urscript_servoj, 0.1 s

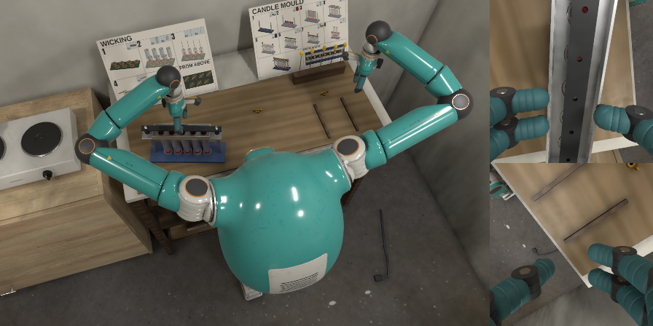R joints 86 111 -52 117 -63 100 -115, 328 -400 1123, 2 1 -100, 85 -52 1, 27, tips 0 -22 146, 12 21 147, -12 21 146. L joints 93 76 -55 120 -72 101 -127, 379 224 1072, -1 0 -100, -97 26 1, 32, tips 0 25 130, 12 -24 131, -12 -24 131. Torso joints 469. Base. Camera -417 200 2193, 46 -11 -88, -27 -96 -2
servoj([1.5072, 1.9335, -0.9082, 2.0490, -1.1076, 1.7446, -2.0022]) # right
rq_move(201) # right
set_thumb([0.000, -0.022, 0.146]) # right
set_index([0.012, 0.021, 0.147]) # right
set_middle([-0.012, 0.021, 0.146]) # right
servoj([1.6182, 1.3304, -0.9590, 2.0901, -1.2539, 1.7628, -2.2228]) # left
rq_move(191) # left
set_thumb([0.000, 0.025, 0.130]) # left
set_index([0.012, -0.024, 0.131]) # left
set_middle([-0.012, -0.024, 0.131]) # left
set_torso([0.469])
set_base([0.000, 0.000, 0.0000])

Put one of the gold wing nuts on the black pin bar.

servoj([1.5024, 1.9294, -0.9125, 2.0472, -1.1111, 1.7417, -2.0033]) # right
set_index([0.012, 0.022, 0.147]) # right
servoj([1.6923, 1.2542, -1.0137, 2.0412, -1.2476, 1.7675, -1.9301]) # left
rq_move(198) # left
set_thumb([0.000, 0.024, 0.130]) # left
set_index([0.012, -0.023, 0.131]) # left
set_middle([-0.012, -0.023, 0.131]) # left
set_torso([0.470])
